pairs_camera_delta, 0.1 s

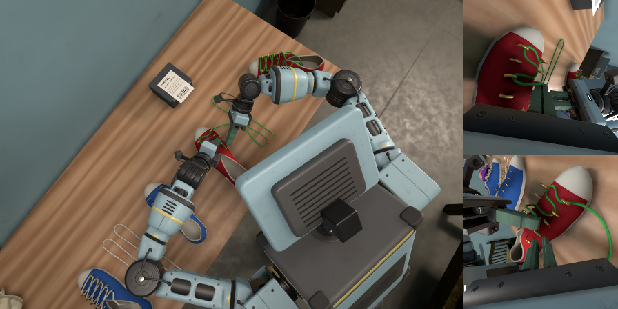R -9 -50 1124, -32 83 47, -13 -53 84, 9. L -51 -44 1117, 34 -51 79, 30 -74 -61, 1. Base. Camera 1175, 1 -19 -98

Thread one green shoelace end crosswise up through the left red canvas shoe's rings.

R: position x=-1 y=+5 z=+3 rotation rx=+0.4 ry=-3.4 rz=+6.2 grip=+1 | L: position x=+0 y=+0 z=+0 grip=-1 | base forward=+0 left=+0 turn_left=+0.0
